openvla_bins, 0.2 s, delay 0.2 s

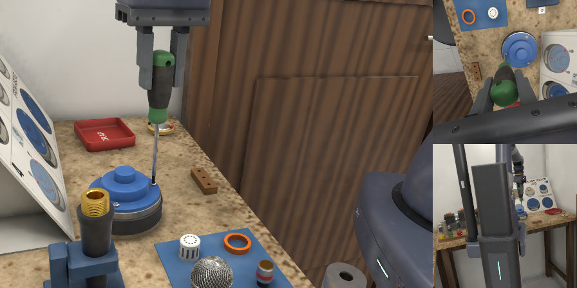R -76 -89 575, -11 90 42, -83 15 -54, 33. Camera 392, 11 -90 -42

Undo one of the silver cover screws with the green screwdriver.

127 128 127 120 206 166 54
